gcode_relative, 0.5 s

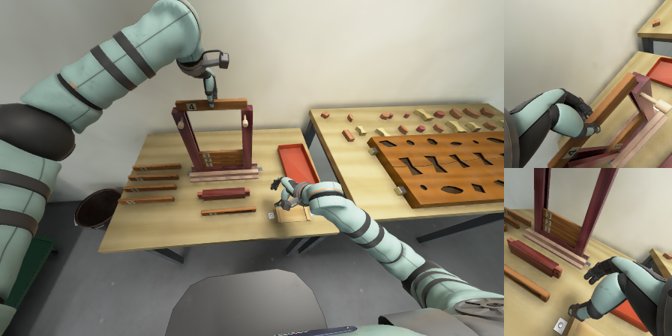R 400 -125 837, 1 39 -92, 100 -3 0, 49, tips 13 8 104, 18 70 106, 3 70 106. L 601 53 1063, -17 -2 -99, -98 11 16, 7, tips 13 -30 105, 18 -50 104, 4 -49 102. Base. Camera 147 -9 1344, 59 -8 -80, -11 -99 2

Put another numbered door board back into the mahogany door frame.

T1 G91 G1 X0.0 Y0.0 Z0.0 A0.0 B0.0 C0.0 S49.2
T2 G91 G1 X0.3 Y0.5 Z-4.7 A0.0 B0.0 C0.0 S0.0
